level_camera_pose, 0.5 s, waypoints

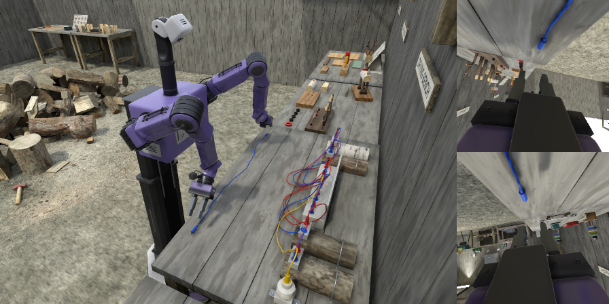R -151 791 801, -30 64 -71, 91 -2 -41, 31. L 229 793 1582, 33 63 70, -91 3 41, 32. Base. Camera 883, -1 53 85, 100 2 0
R462698450470564429591498459031 L557698645533563570409503541032 B500500500

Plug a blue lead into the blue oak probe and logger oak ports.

R460705450470562427592500461031 L556705646534562571410500543032
